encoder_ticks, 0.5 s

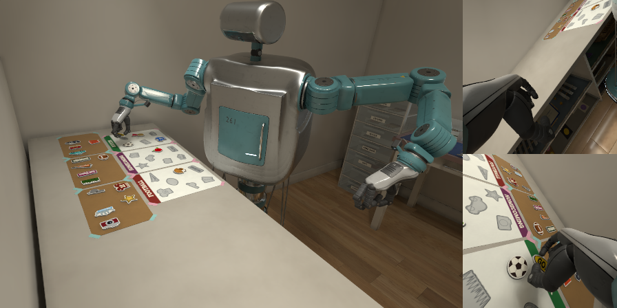R joints -36 29 72 106 82 -81 -47, 191 -589 41, 0 0 -100, 99 10 0, 10, tips 18 30 107, 18 64 108, 7 44 63. L joints 79 125 -87 124 125 -47 -59, 273 459 132, 0 0 -100, -77 64 0, 28, tips 16 -17 107, 16 -76 107, 6 -44 75. Torso joints 261. Base. Camera 983 429 535, -80 -44 -41, -51 86 7
1636,2379,2867,3259,2984,1130,1509,10,18,30,107,18,64,108,7,44,63,2946,3473,1058,3458,3471,1508,1380,28,16,-17,107,16,-76,107,6,-44,75,261,0,0,2048

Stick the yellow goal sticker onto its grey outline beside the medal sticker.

1617,2361,2938,3144,2980,1149,1469,0,20,45,99,21,50,100,7,44,63,2946,3473,1058,3458,3471,1508,1380,28,17,-17,106,16,-77,107,6,-44,75,261,0,0,2048
